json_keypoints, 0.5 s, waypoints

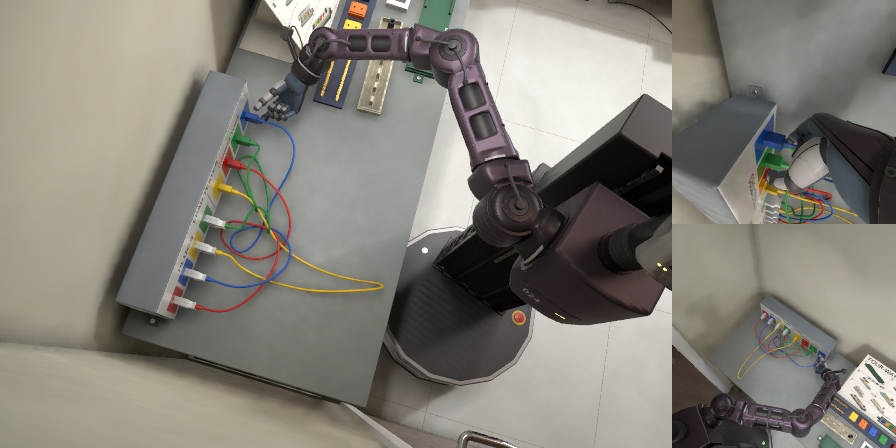R 100 -683 901, 97 -25 -2, -1 4 -100, 23, tips 12 19 105, 10 73 105, 6 36 63, -8 33 56, -18 33 50. Base. Camera 474 -285 1915, -26 -11 -96, -59 80 6
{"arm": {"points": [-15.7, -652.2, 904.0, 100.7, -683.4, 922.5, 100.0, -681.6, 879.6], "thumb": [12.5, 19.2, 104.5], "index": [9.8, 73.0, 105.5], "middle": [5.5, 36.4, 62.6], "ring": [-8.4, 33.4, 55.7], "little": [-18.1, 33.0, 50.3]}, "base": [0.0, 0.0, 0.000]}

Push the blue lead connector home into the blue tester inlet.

{"arm": {"points": [-9.9, -662.9, 904.0, 105.5, -695.7, 917.7, 105.6, -695.6, 890.7], "thumb": [12.3, 18.7, 104.6], "index": [16.9, 32.0, 94.9], "middle": [5.5, 36.5, 62.3], "ring": [-8.4, 33.4, 55.0], "little": [-17.9, 33.0, 49.7]}, "base": [0.1, -0.2, 0.000]}
